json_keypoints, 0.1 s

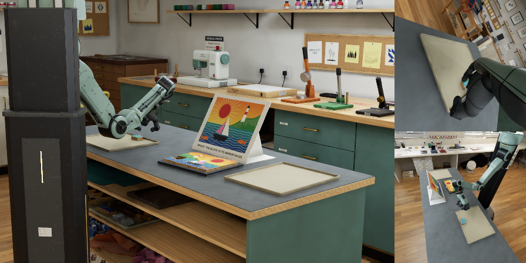R 614 -227 69, 28 -9 -95, 29 96 0, 30, tips 21 22 129, 22 91 131, 8 52 89, -13 48 79. Base. Camera -2019 -658 599, 98 7 -20, 7 -100 0
{"arm": {"points": [579.9, -216.3, 183.6, 606.5, -251.3, 69.1, 621.2, -203.2, 68.9], "thumb": [21.5, 22.0, 129.5], "index": [21.6, 90.6, 131.0], "middle": [7.8, 52.2, 89.4], "ring": [-13.3, 48.2, 79.4]}, "base": [0.0, 0.0, 0.000]}

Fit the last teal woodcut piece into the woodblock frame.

{"arm": {"points": [623.5, -194.8, 180.0, 661.8, -223.7, 67.2, 666.3, -173.3, 67.1], "thumb": [21.4, 21.4, 129.6], "index": [21.5, 90.4, 131.0], "middle": [7.8, 52.2, 88.7], "ring": [-13.4, 48.2, 78.7]}, "base": [0.0, 0.1, 0.000]}
